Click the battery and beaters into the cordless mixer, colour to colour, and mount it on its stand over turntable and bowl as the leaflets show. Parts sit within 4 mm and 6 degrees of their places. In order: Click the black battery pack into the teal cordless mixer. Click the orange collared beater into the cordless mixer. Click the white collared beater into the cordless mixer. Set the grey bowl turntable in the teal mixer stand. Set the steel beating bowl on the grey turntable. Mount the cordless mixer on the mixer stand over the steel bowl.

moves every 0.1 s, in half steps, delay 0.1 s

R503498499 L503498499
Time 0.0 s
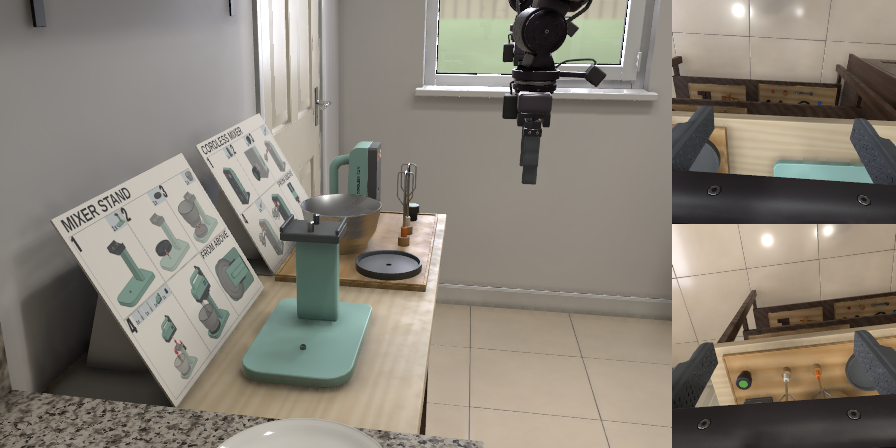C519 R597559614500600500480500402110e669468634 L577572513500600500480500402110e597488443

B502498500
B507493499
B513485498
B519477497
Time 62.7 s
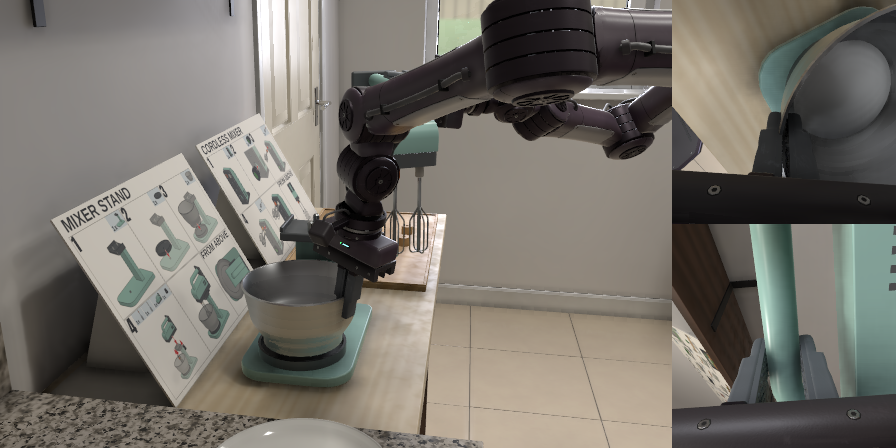C519 R520539522403488479489599496023e644568586 L505614472486598511425482563003e550516404

L503514503
L503512499
L504506500501500503500
hold
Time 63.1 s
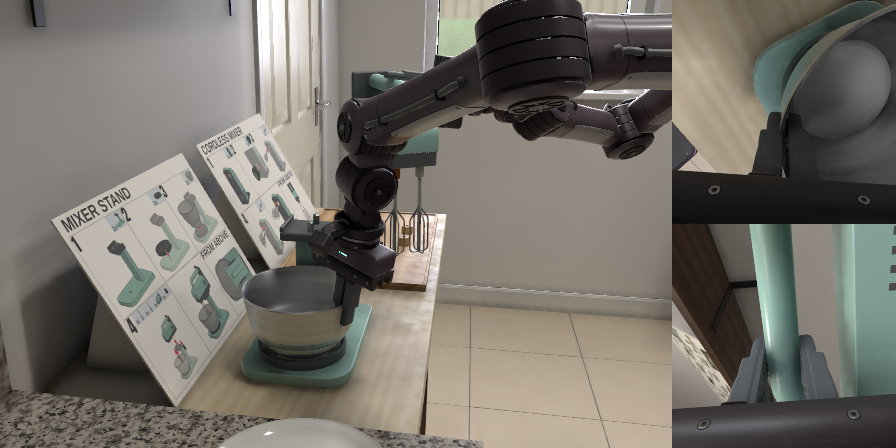C519 R520539522403488479489599496023e644568586 L504617473485598512425481563003e550518406

hold
L504500500
L504502500499500497524
hold
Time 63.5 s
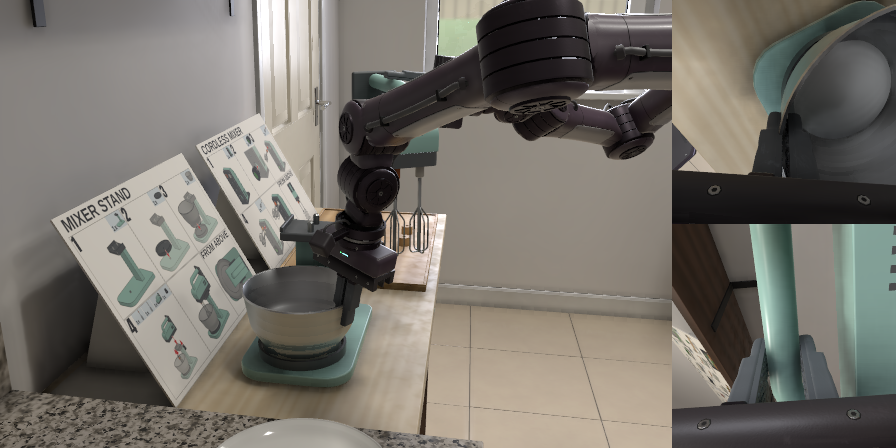C519 R520539522403488479489599496023e644568586 L504617473485598511425481563003e550518406

hold
hold
hold
hold
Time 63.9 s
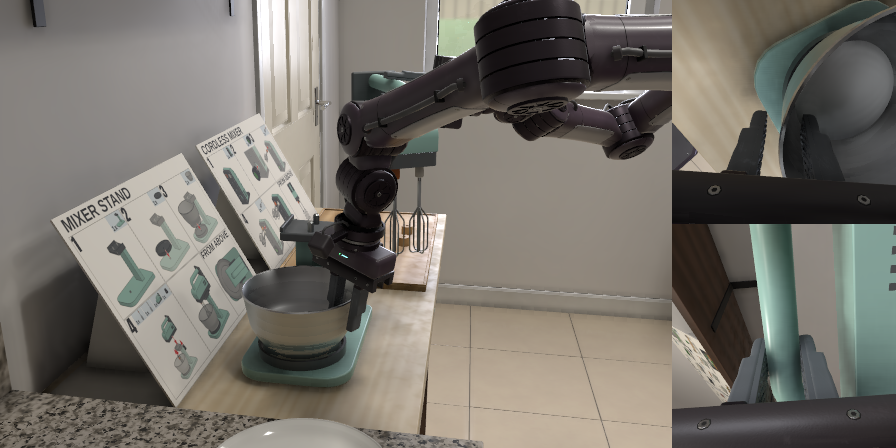C519 R520539522403488479489599496023e644568586 L505618473486598511424482563027e549518406

L504492500
L508470497
L511446494503500503500
L514442491510500513500
R504496495 L520454486518502520500
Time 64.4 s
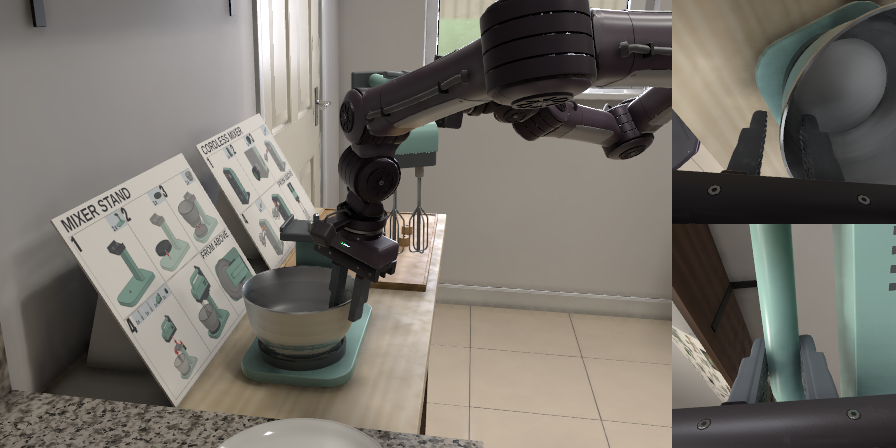C519 R520539522403488479489599496023e644568586 L506610472484598513425479563027e553515399

R499496476502502501500 L520472488523504524500
R488494453502504501500 L516488491526504527500
R475494432499508502500 L514496491526502527500
R464496422499512502500 L514498491524502527500
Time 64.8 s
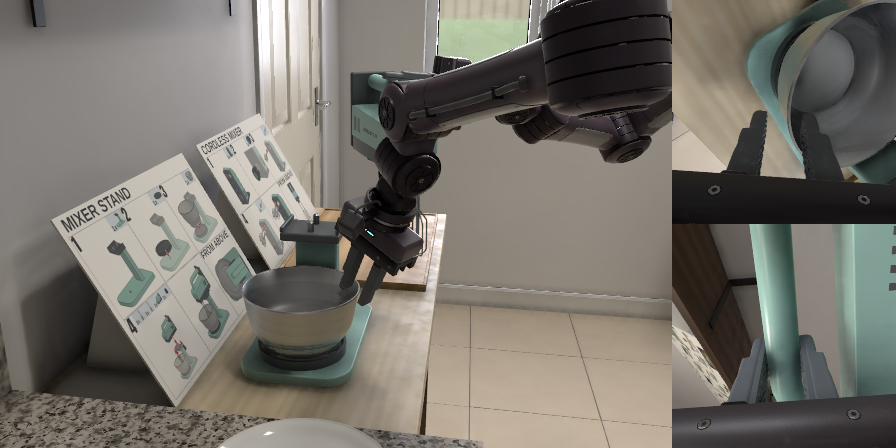C519 R518538516402488481489599497023e636572578 L509606469466589530433455559027e564519382

R452498425500518500500 L514496491526504527500
R438496439500522500500 L516494491526504527500
R427496463500526500500 L518492492526502527500
R417498487500530500500e425468406 L518492492526502527500
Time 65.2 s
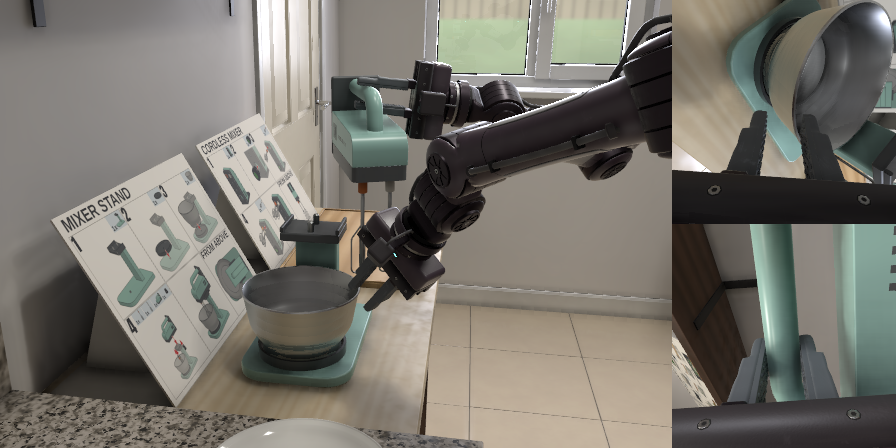C519 R507539502401488493488599499023e623573562 L512605467452575545444434550027e574522372

R419510509500532500500e437464415 L518490492524504527500
R431526522500530500500e453468422 L517490494524504527500
R463554524500524500500e479488443 L515492495520502521500
R495570519500516500500 L510492495513500516500
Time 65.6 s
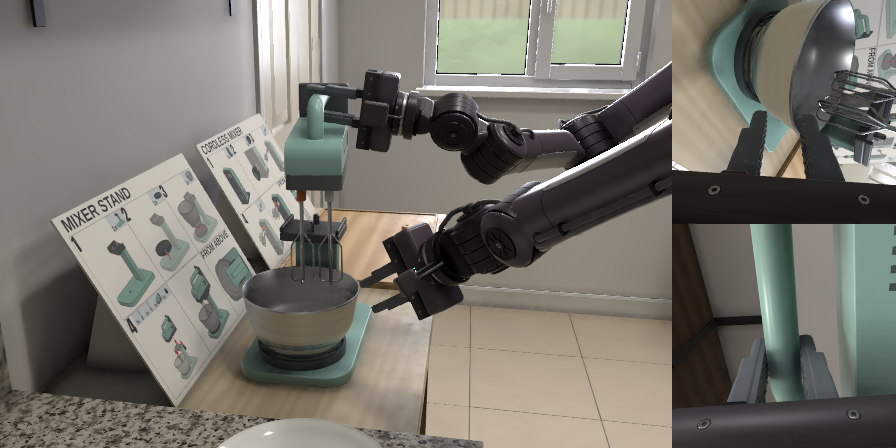C519 R489543502402488517488599501023e610567543 L515604465440555558460417538027e583523367

R509566516 L507494498507500509500
R511542511500504500500 L506496500
R508520507
hold
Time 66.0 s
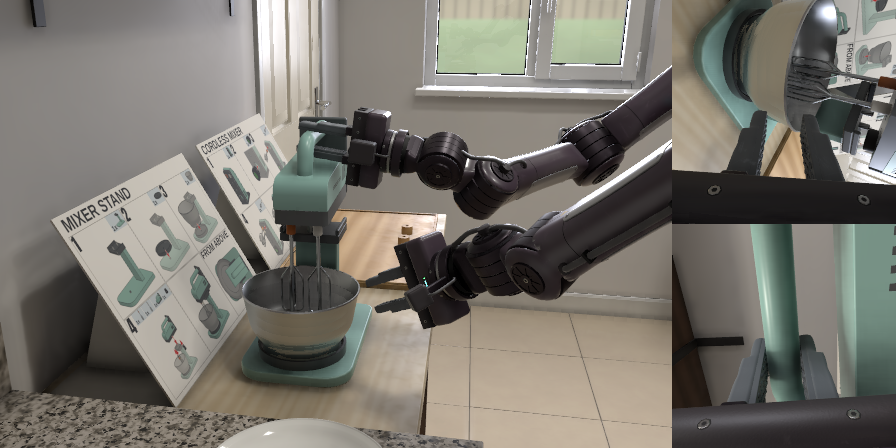C519 R488557505404488525488599502023e611569539 L516603464436547561466412533027e584524366

hold
hold
hold
hold
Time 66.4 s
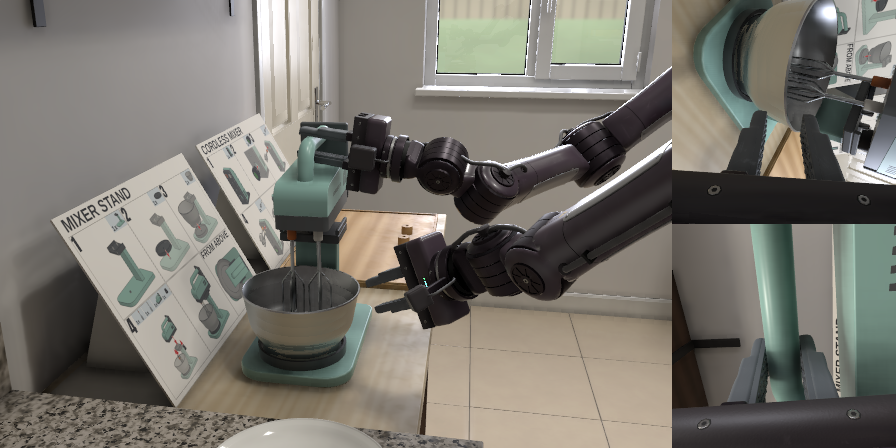C519 R488558505404488525488599502023e611569538 L516603464436547561466412533027e584524366

R505494504 L506496502
R507492505 L507496505
hold
hold
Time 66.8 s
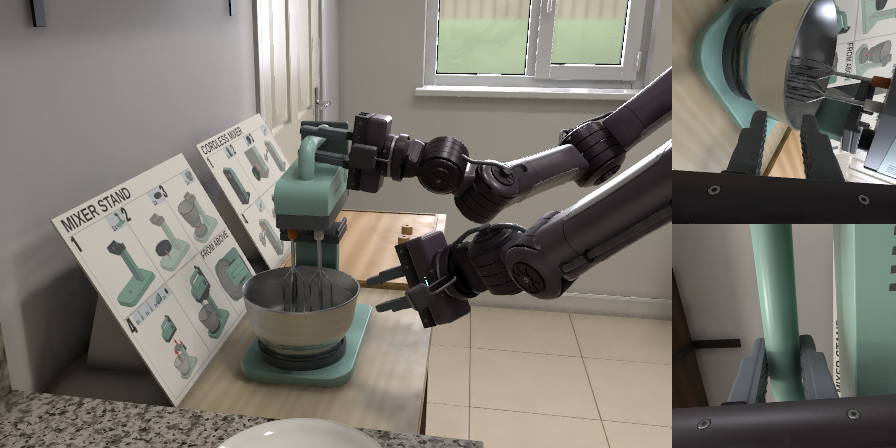C519 R488557505404488525488599502023e611570539 L516603465436547561466412533027e584524366

hold
R503502497502502501500
R503508497501502503500
R503510497501502503500
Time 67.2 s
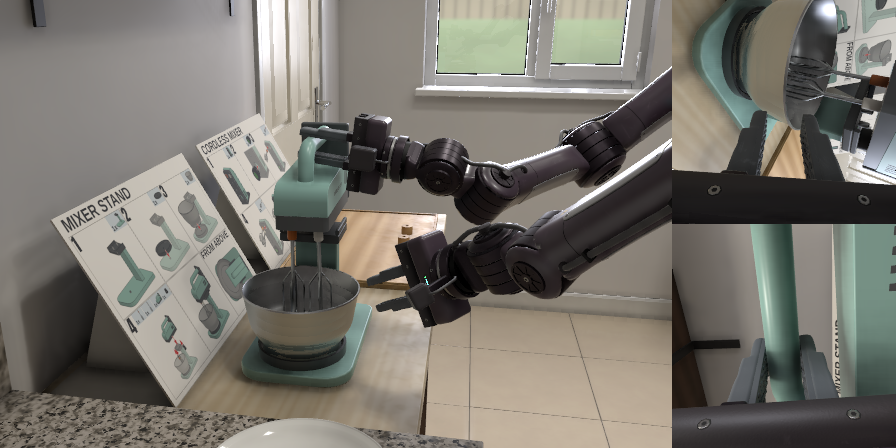C519 R488558505404488526488599502023e611570538 L516603465436547561466412533027e584524366

R504508500
R506502502
hold
R504494501
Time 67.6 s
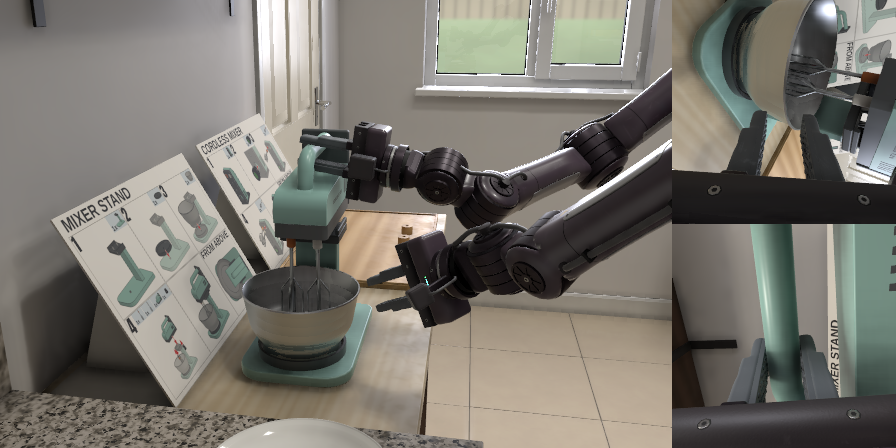C519 R488561505404488526488599502023e612570536 L516603465436547561466412533027e584524366

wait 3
R504500501
R504508501
R504510500
R506508500
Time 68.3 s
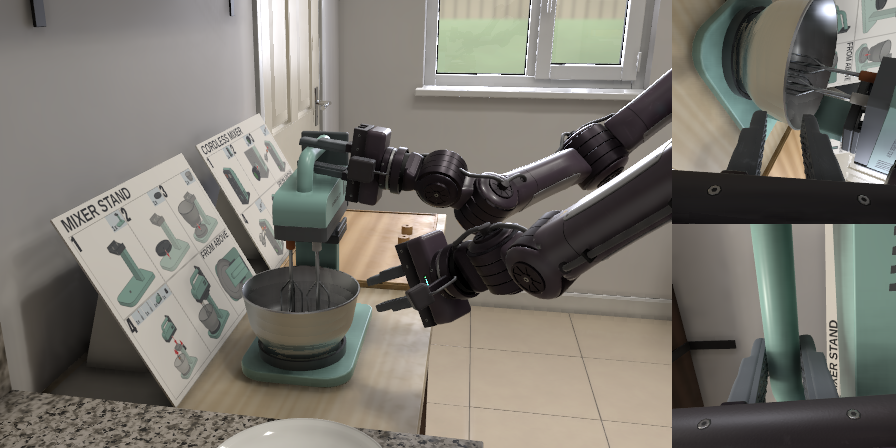C519 R488562505404487526487599502023e612570536 L516603465436547561466412533027e584524366

hold
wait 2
R504498501500500500512
hold
hold
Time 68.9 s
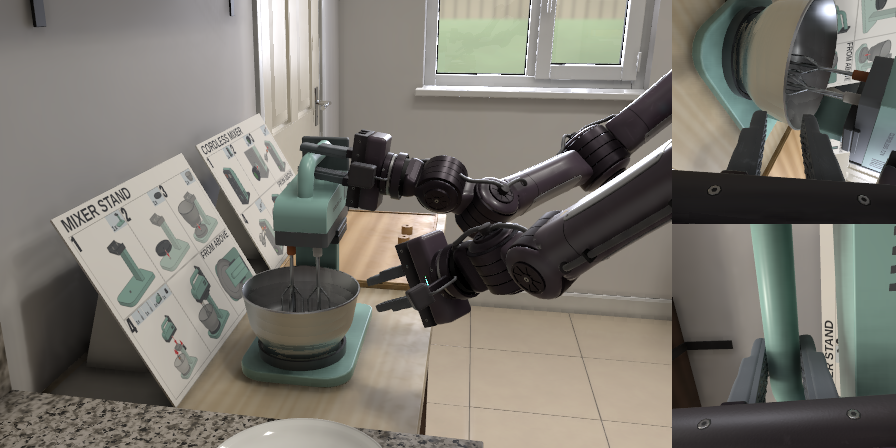C519 R488564505404487526488599502023e612571535 L516603465436547561466412533027e584524366

hold
hold
R504500501
R515502500 L509494495
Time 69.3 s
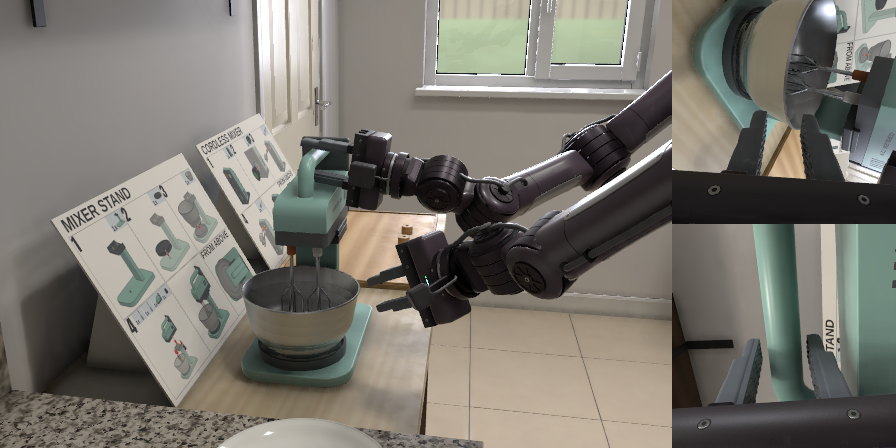C519 R488564505404487526487599502035e612570535 L516603465436547561466412533027e584524366

R537504493 L518484486
R562506485 L532476474
R583508479 L542470465
R592508478 L539472466
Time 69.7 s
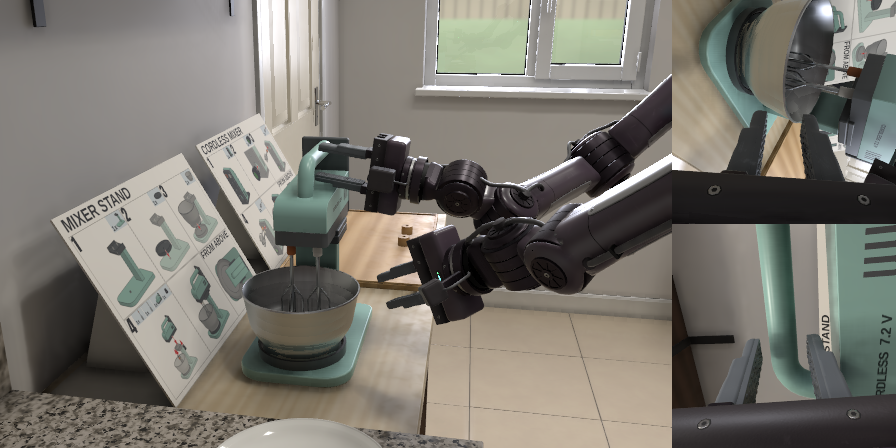C519 R497565502404488526488599502035e615574537 L521600460436547561466412533027e590522363

R590510477e530522512 L529480475
R576510480e527520502 L516488487
R554508487e531524491
R533504493e527520487
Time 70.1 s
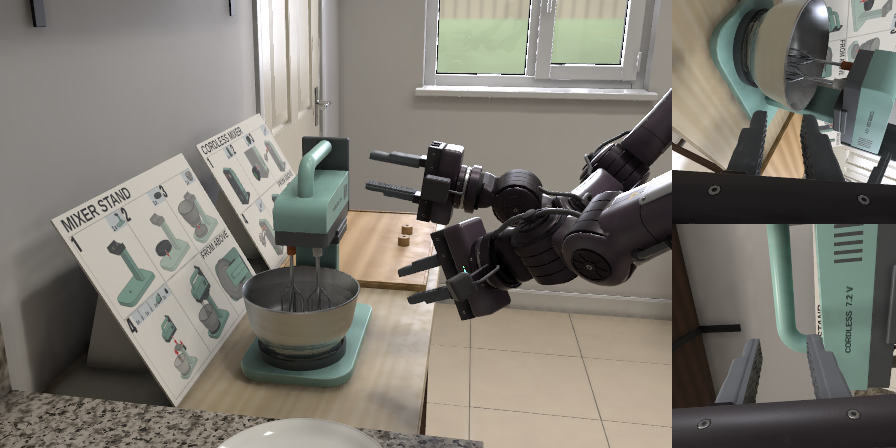C519 R515567497404488526488599502035e623580540 L526596456436547561466412533027e601519359

R516500498
hold
hold
hold
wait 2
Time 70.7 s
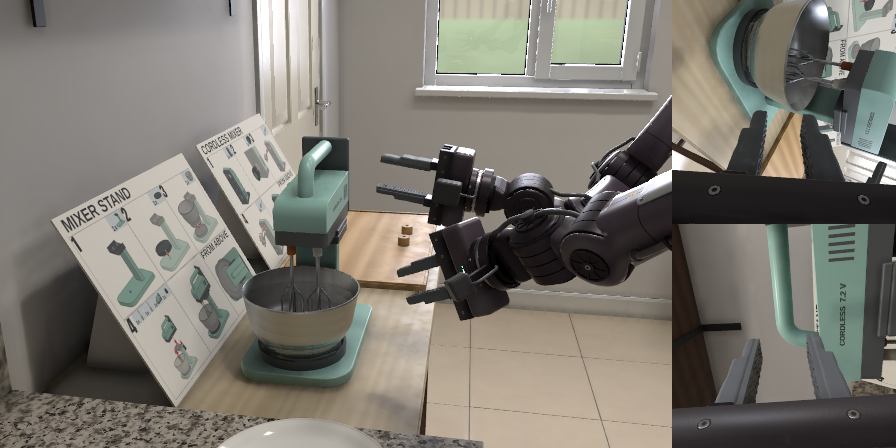C519 R518568497404487526488599503035e626582539 L526596456436547561466412533027e601519359

R502498501
R502500501
hold
hold
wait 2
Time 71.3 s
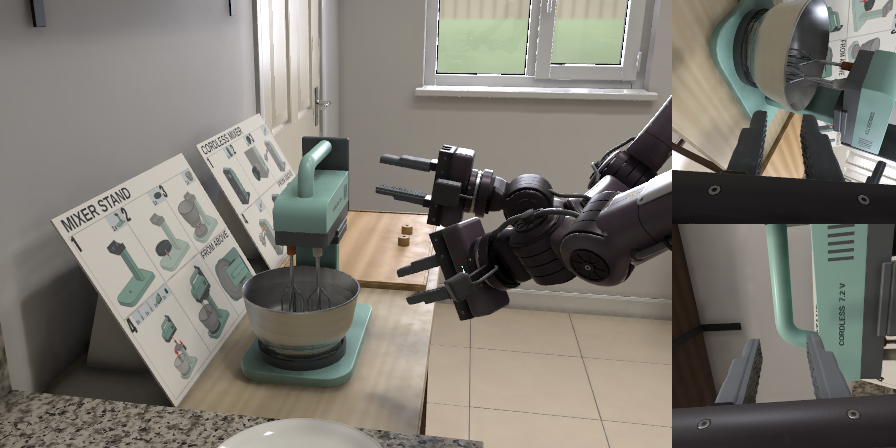C519 R518568496404487526488599502035e626582539 L526596456436547561466412533027e601519359

hold
hold
hold
hold
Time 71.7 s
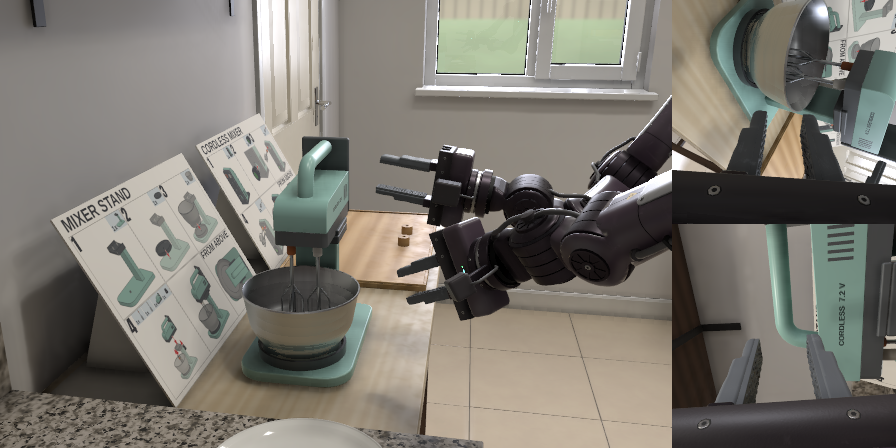C519 R518568496404487526488599503035e626582539 L526596456436547561466412533027e601519359

done
